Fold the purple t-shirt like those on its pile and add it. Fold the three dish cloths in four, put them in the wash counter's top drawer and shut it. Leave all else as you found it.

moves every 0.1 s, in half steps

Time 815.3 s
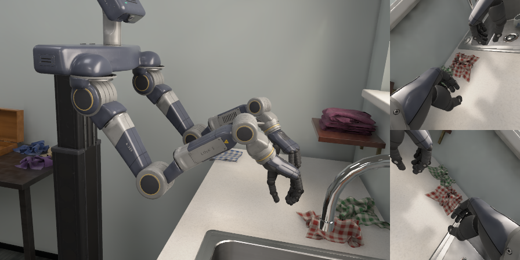C515 R567604472506600498599494508015t516532625i521563625m504560625r488561622l472562609e476598482 L579603519506600497428506569014t516469624i521440625m504439625r487443622l472437609e505592580

R534520506498490501500t499505500i500496500m500495500r499495500l500496500 L515522471501506502500t499496500i500505500m500505500r500506500l501506500
R531520505498490501500t500505500i500496500m500495500r500495500l500496500 L517522472502506499500t499495500i500505500m500505500r500505499l501506500
R529522506498488501500t500505500i500496500m500495500r500495500l500496500 L515524472502506499500t500495500i500506500m500505500l500506500
R529522506498488501500t500505500i500495500m500495500r500495500l500496500 L515524472502506499500t500495500i500505500m500505500
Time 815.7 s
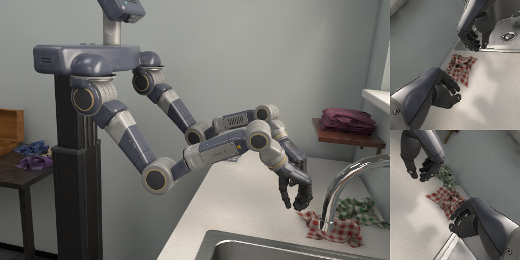C515 R575609473505600497598496517004t515537625i521558625m504554625r488554622l472557609e480594481 L583608512505600498431504572003t515463624i521446626m504446625r487449621l472445610e507589577

R529522504498490501500t500505500i500495500l500496500 L515526475502506499500t500495500m500504500
R528522502497490499500t500504500i500495500 L515526477502504499500t500495500
R528526502496492500500i500496500 L515528475502504499500t501490497i500506498m500503499
R529528504494494501500t501511496i500495498m500497498 L516526474502504499500t502480491i499512495m500506497
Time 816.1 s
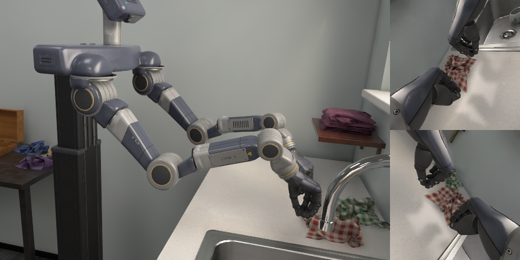C515 R582615474504600495597497524000t515541625i521553626m504551626r487551622l472553609e483590481 L587615506505600500434503575000t515459625i521448626m504450625r487449621l472447610e509584573

R528528502494494501500t502523490i499489495m501494497 L518528473504504500500t502479491i499512495
R525530501496494500500t503527487i499487494m501493496 L516530474t502487494i499509496m500503498
R521532501496494500500t502518492i499490496m501496498 L511532481504502498500t501494498i499505498m501501499
R512532503496494502500t501507497i499495498m500498499 L507532488504502498500t501500500i499502499m501500500
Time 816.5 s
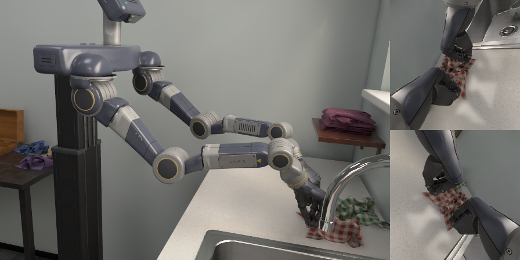C515 R588622473503600492596499529000t515547623i522553625m504550625r487551622l472553609e487585481 L591622501504600503436500576000t514456623i522449626m504451625r487449621l472447609e512576568

R505526502496496502500t500500499i499499500m499500500 L502528495
R499522503t500500499 L498522501t500499499
R496516502i500499499 L497514504
R496510502499500498500t501508497i500495498m501496499r500496500l500496500 L495508504t501491497i499508498m500503499r500504500l500504500
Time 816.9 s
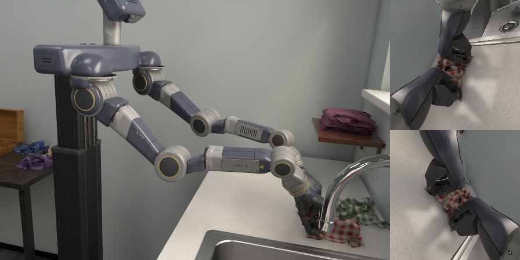C515 R589627474502599490595501531000t515544623i521554626m503550625r487551622l472553609e487585482 L592627500505600504436500577000t515458624i522449626m504450625r487449621l472447609e512573566

Rt503523490i499487494m501493497 Lt503477490i498516494m500507497
Rt505535480i498480490m501489494 Lt505465480i497523489m501510495
Rt505534479 Lt506465479i495523488m501510494
Rt506532480i497479489 Lt506467480i495521489
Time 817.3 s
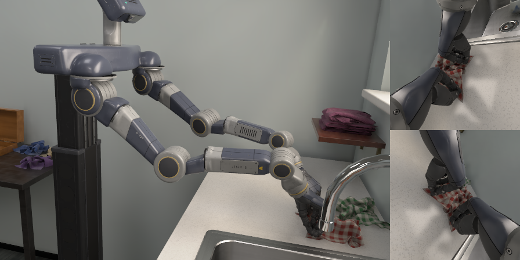C515 R589628473503599490595500531000t515549622i521554625m505549625r487547622l472549609e487585482 L592628500505600504436500577000t515453622i522451625m508451625r487453621l472451610e512574566

Rt506531481i498479490 Li496522488
Rm500489494 L496498502i496523488
hold
R498500501 L496500502
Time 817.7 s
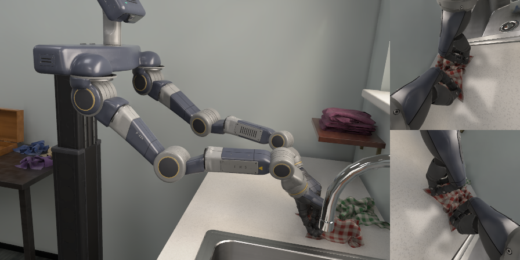C515 R589628473503599490595500531000t515550622i521554626m505549625r487547622l472549609e487585482 L592628500505600504436500577000t515453622i522450626m508450625r487453621l472451609e512573566

R498504501i498478489 L497504504
L495506504
R496504502 L495508504
R498506501
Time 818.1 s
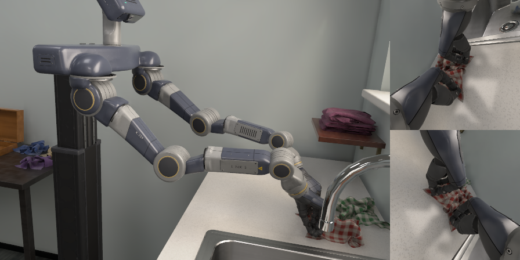C515 R589628473504599490595500531000t515550622i521554626m505549625r487547622l472549609e487585482 L592628500505600503436501577000t515453622i522450626m508450625r487453621l472451609e512573566

L495510504
hold
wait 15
R495506503 L495510507
R490506503 L492510511
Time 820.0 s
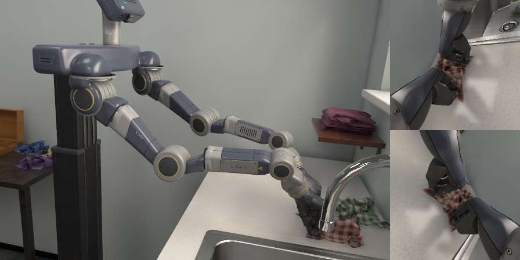C515 R589628474504599490595500531000t515550622i521554626m505549625r487547622l472549609e487585482 L592628500505600503436501577000t515453622i522450626m508450625r487453621l472451609e512573566

R487506504 L487510515
R481506507 L482510522503502501500
R473506513 L479510530
R469508515 L477510536
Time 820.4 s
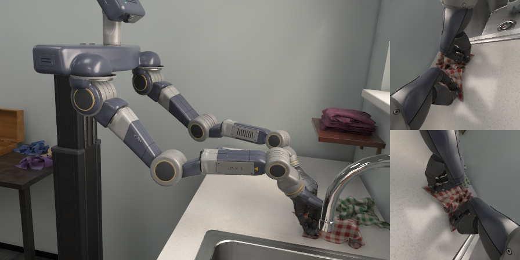C515 R586628475504599490595499530000t515550622i521554626m505549625r487547622l472549609e484589482 L590628503506600503436501577000t515453622i522450626m508450625r487453621l472451609e510581570

R464508518 L472510538
R460508519 L469510542
R460510522 L469510546
R460510524 L469510546
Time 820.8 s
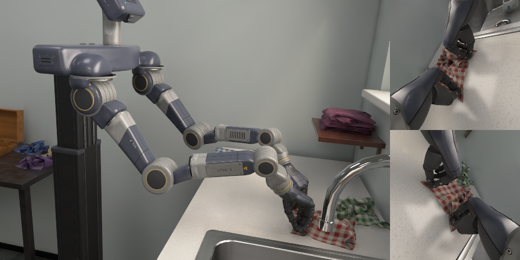C515 R578628478504599490595499530000t515550622i521554626m505549625r487547622l472549609e478596484 L584628511506600503436501577000t515453622i522450626m508450625r487453621l472451609e505591576

R461510526 L469510546
R461510526 L471510545504500503500
R462512527500500504500 L471510545
R464512527 L471510545
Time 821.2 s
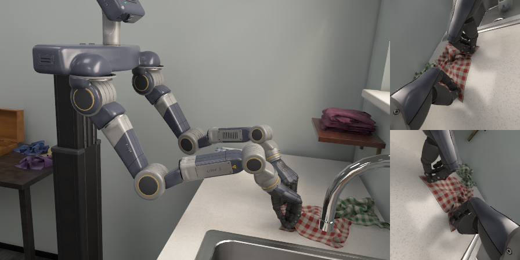C515 R571628483504599490595499530000t515550622i521554626m505549625r487547622l472549609e472602486 L578628519506600504436501577000t515453622i522450626m508450625r487453621l472451609e500598582

R462512527 L472510547
R463512529 L474508546
R466512530 L474508546
R466512530 L474508546
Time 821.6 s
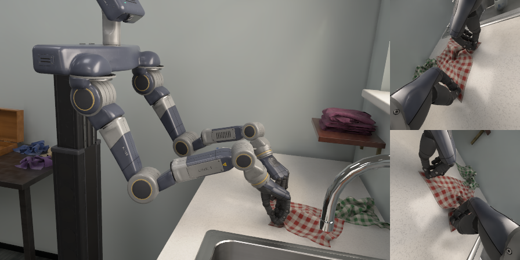C515 R565628489504599490595499530000t515550622i521554626m505549625r487547622l472549609e467606488 L573628528505600504436500577000t515453622i522450626m508450625r487453621l472451609e495604588

R465512533 L474508546
R466512535 L474508546
R467512536 L474508546
R467512536 L475508548
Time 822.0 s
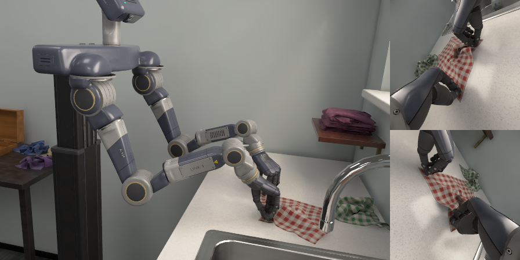C515 R558628495504599490595499530000t515550622i521554626m505549625r487547622l472549609e462609490 L568628538505600504436500577000t515453622i522450626m508450625r487453621l472451609e489608592

R467512538 L475508548
R468512540 L476508547
R471512541 L476508547
R472512543 L476506547
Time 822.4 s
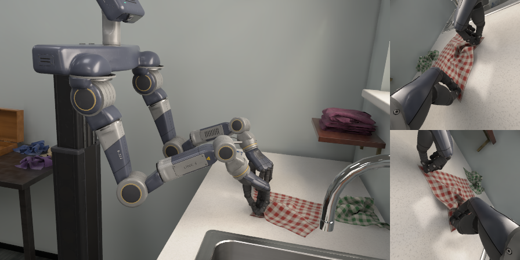C515 R553628502504599490595499530000t515550622i521554625m505549625r487547622l472549609e458611493 L563628547505600504436500577000t515453622i522450626m508450625r487453621l472451609e484611596

R473512544 L476508547
R472512543 L478508546
R476512541 L480506541
R480512537 L483506537
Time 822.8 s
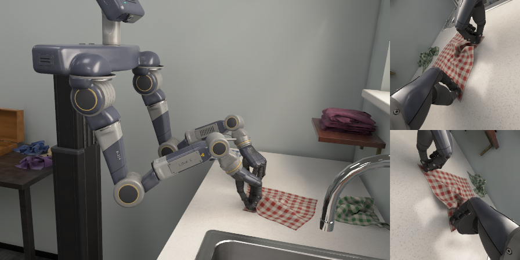C515 R548628511504599490595499530000t515550622i521554625m505549625r487547622l472549609e455613495 L559628556505600504436500577000t515453622i522450626m508450625r487453621l472451609e479613598

R482512531 L486506531
R483512524 L488506526
R486512518 L491506518
R491510513 L495506512
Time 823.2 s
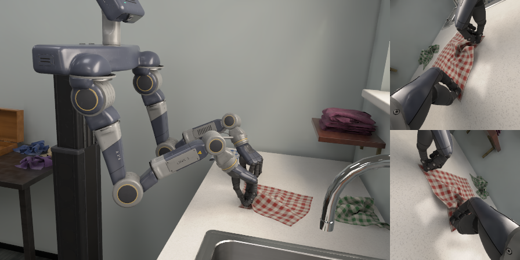C515 R546628515504599490595499530000t515550622i521554625m505549625r487547622l472549609e453613496 L557628561505600504436500577000t515453622i522450626m508450625r487453621l472451609e476614600

hold
L495506504
hold
R495510504
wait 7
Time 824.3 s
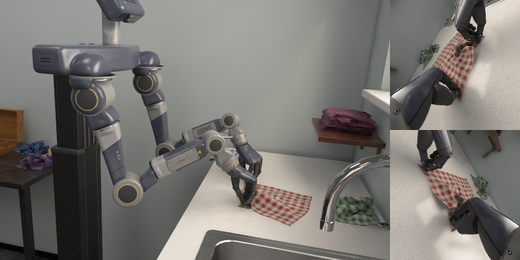C515 R545628516504599490595500530000t515550622i521554625m505549625r487547622l472549609e453613496 L557628561505600504436500577000t515453622i522450626m508450625r487453621l472451609e476614600

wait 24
R495510503498500501500
R493510504495506498500 L497508504
R494508505490510494500 L495508504
R491508504486514489500 L494506505
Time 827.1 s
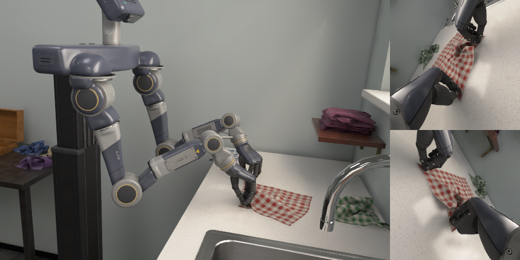C515 R545628516506599486596498526000t515550622i521554625m505549625r487547622l472549609e452614496 L556628562505600504436500577000t515453622i522450626m508450625r487453621l472451609e476614600

R489510505482516486500 L494506505
R491510504480518487500 L494508505
R490510503483518488500
R492510502487514491500 L495508503501498502500
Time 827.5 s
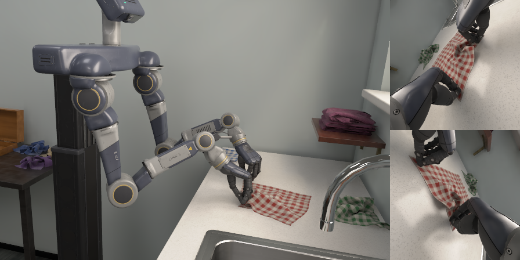C515 R544628517514595473598489515000t515550622i521554626m505549625r487547622l472549609e447615498 L556628562505600504436500577000t515453622i522450626m508450625r487453621l472451609e475615600

R493510499488510495500
L496508502501500502500
R496510497498502501500
hold
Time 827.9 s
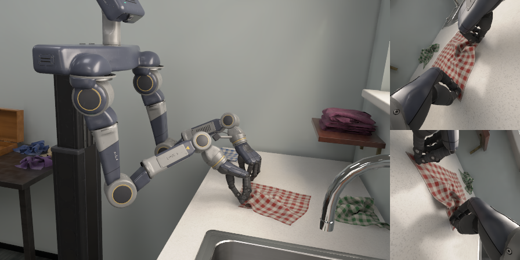C515 R544628517517593468598486511000t515550622i521554626m505549625r487547622l472549609e446616498 L556628562505600504436500577000t515453622i522450626m508450625r487453621l472451609e475615600

L496508500
hold
R492508497 L493508504
R487508500 L489508505
R479508503 L481508511
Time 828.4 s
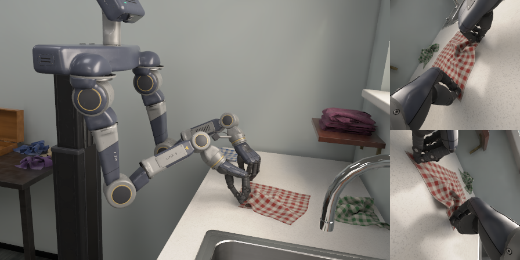C515 R543628517517593468598486511000t515550622i521555626m505549625r487547622l472549609e445616498 L555628563505600504436500577000t515453622i522450626m508450625r487453621l472451609e474615600

R470510506 L473508518
R462510510 L469508524501498502500
R461512510499502503500 L468506525
R461514510 L468506525
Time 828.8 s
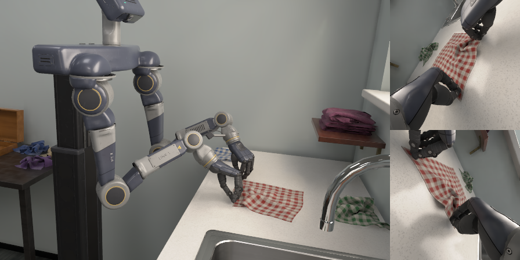C515 R536628519517593467598485510000t515550622i521555626m505549625r487547622l472549609e441617498 L549628567505600504435500576000t515453622i522450626m508450625r487453621l472451609e469616601

R461514510 L468508525503498501500
R459516511 L468508525
R458516509 L468508525501498502500
R458518509 L468508525
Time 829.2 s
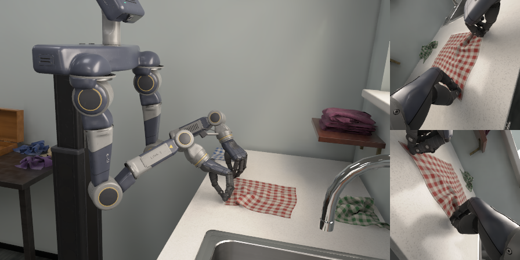C515 R529628520518593467598485510000t515551621i521557626m505549625r487547622l472549609e435617498 L543628572505600504434500575000t515453622i522449626m508450626r487453621l472451609e462617601

R459518511m500489494 L469506524
R465518510t505529482 L474506519501498502500
R472518507t505529481 L480506514
R479518503 L487506509
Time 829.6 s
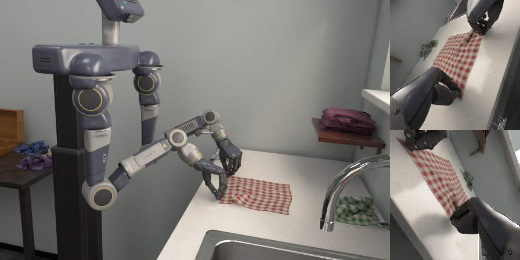C515 R524628522518593467598485510000t515551621i521557626m505549625r487547622l472549609e430618497 L538628576505600504433500574000t515453622i522449626m508450626r487453621l472451609e457618601

hold
hold
R492518502
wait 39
R494508501504500507500 L498498501
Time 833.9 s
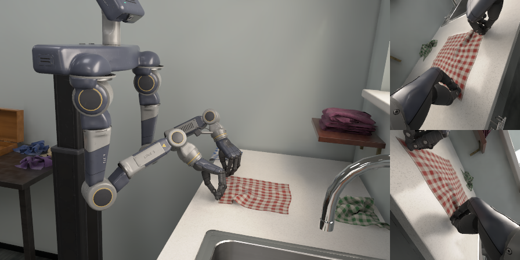C515 R524628522518593467598485509000t515551621i521557626m505549625r487547622l472549609e430618497 L538628576504600504433500575000t515453622i522450626m508450626r487453621l472451609e457618601

R496496500510502511500 L500490500501496502500
R503478496516502514500 L504480498500492500500
R511462495520502514500 L503474496500490500500
R518470496520502513500 L505480496500488500500
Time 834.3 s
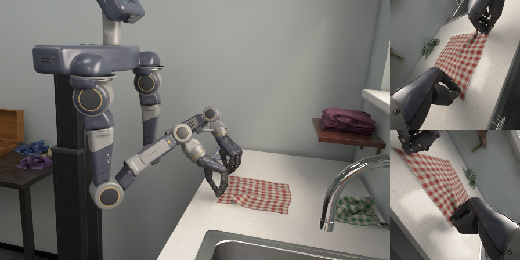C515 R524624522508597478600493507000t515551621i521555626m505549625r487547622l472549609e437617498 L539625576503600504430499571000t515453622i522449626m508450626r487453621l472451609e460618601

R523486498518502509500 L508490494500488500500
R531498496515504508500t505527483i498478490m500491495r500502500 L511498495500486500500t503481490i498514493m497506496r500496500l501496500
R541502493511504508500t503521487i499482492m500493496r500504500l501503500 L514500493500486500500t501488494i499510496m496503498
R555504493510504506500t502512493i499488496m500496498 L515502490502486499500t500494497i498505498m497502499
